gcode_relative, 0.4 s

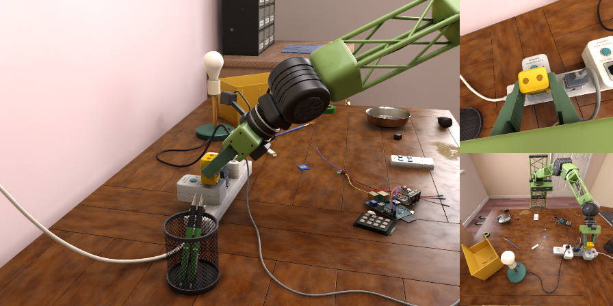R 1268 314 98, 71 -4 -71, -5 -100 0, 37. Base. Camera 1014 1091 453, 24 -90 -37, -97 -26 -2

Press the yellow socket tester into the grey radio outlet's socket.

G91 G1 X0.3 Y0.1 Z16.2 A0.2 B-0.5 C0.1 S0.0
